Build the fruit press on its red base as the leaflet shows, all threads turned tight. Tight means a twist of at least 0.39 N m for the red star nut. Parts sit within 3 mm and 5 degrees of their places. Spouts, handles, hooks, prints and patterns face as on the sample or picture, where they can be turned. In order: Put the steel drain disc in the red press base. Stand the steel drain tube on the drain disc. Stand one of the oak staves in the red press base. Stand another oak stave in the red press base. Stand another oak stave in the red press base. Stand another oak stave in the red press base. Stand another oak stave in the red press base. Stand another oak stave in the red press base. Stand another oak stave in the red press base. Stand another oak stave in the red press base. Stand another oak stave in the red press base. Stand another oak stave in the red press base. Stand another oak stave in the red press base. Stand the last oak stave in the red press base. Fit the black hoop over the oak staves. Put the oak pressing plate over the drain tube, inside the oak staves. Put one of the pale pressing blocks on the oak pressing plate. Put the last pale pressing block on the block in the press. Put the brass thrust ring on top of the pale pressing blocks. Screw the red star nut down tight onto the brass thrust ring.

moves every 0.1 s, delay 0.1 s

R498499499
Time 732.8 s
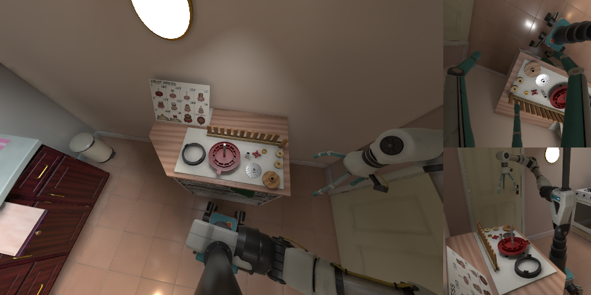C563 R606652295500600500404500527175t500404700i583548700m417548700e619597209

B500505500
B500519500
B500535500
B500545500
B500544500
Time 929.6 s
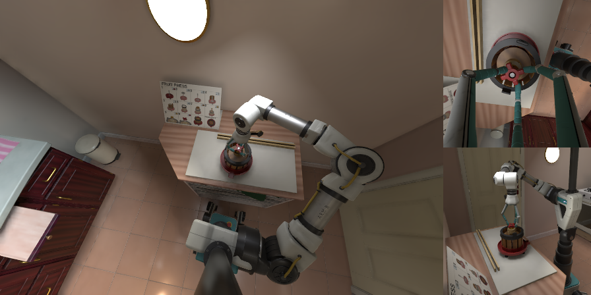C563 R519683341500600500444500417040t500471699i522509699m479515699e591601290

R498499500500519500500
R498499500500514500500i465486485m523467486
R499499499500511500500
R499499499500510500500i463488485m521465487
R499499499500500500500
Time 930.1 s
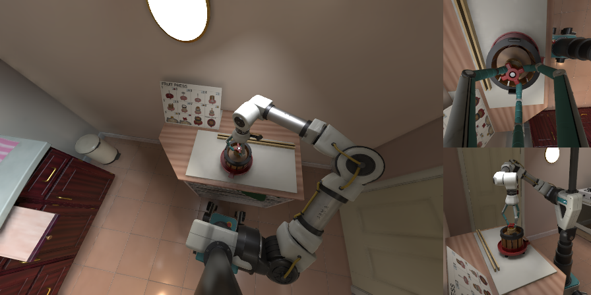C563 R518683341500600500427500432040t500471699i524508699m482516699e590600289

Ri462489486m520464487
hold
Ri464489486m520463487
hold
Rt500530491i467487486m522467487
Rt500515497i484493495m512487496
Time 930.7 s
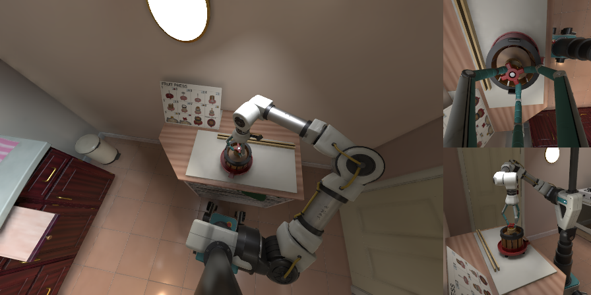C563 R519683341500600500429500430040t500471699i522511699m480516699e591600290

R499498499t500499500i500499500m500500501
Ri501500500m499500500
Rt500498500i501500500m498500500
R499493499t500499500i501501500m498500499
R499485499t500497500i502501500m497500500
R499472498t500491500i509507500m488503500
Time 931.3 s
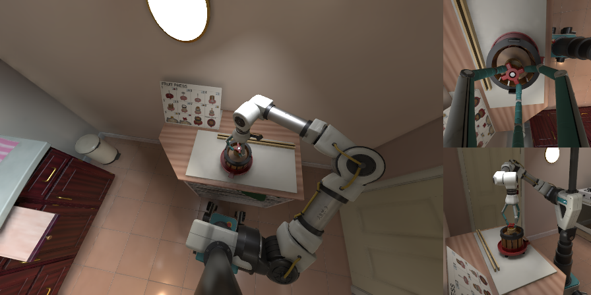C563 R519682341500600500428500431047t500467699i525512699m477518700e591600289

R500461496t500488500i510507500m487503500
R505457489t500494500i508506500m491502500
R513458478t500501500i503503500
R522464466
R528472458e530491462
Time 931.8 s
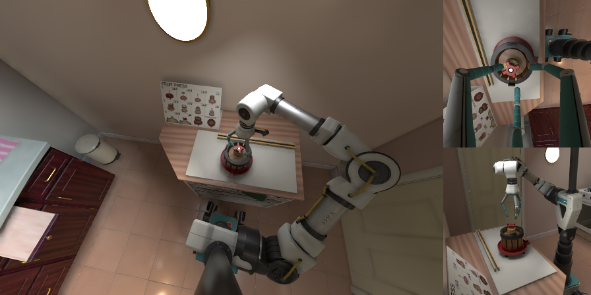C563 R523665335500600501428500431067t500460700i534520699m466520700e594594281

R529480457
R526484460
R520488467
R514491476
R508495485
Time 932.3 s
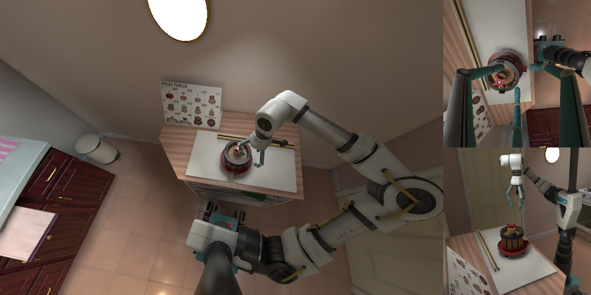C563 R533659320500600501428500431067t500460700i534520699m466520700e605593268

hold
hold
hold
hold
hold
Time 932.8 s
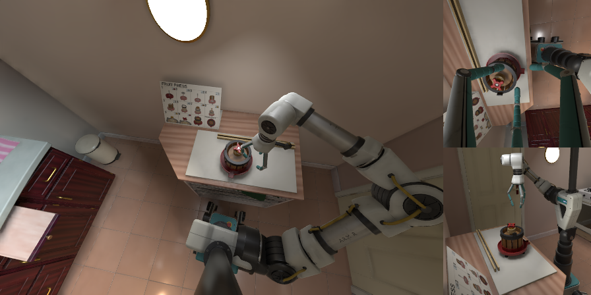C563 R535658319500600500428500431067t500460700i534520699m466520700e606593266

hold
hold
hold
hold
hold
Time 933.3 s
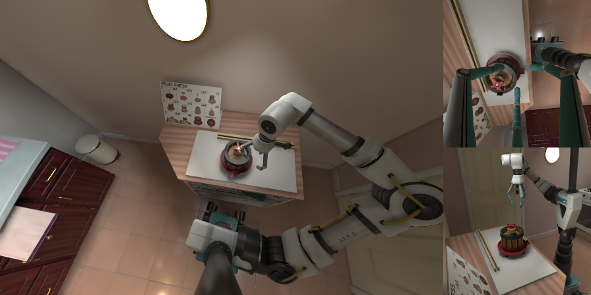C563 R535658319500600500428500431067t500460700i534520699m466520700e606593266

hold
hold
hold
hold
hold
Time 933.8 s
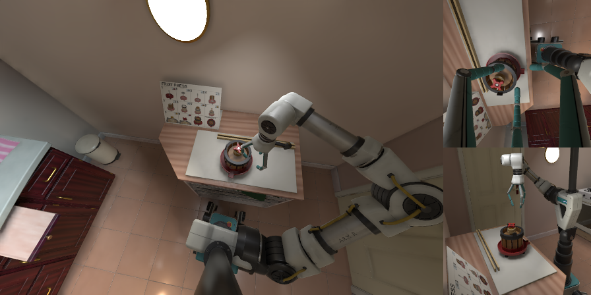C563 R535658319500600500428500431067t500460700i534520699m466520700e606593266

done
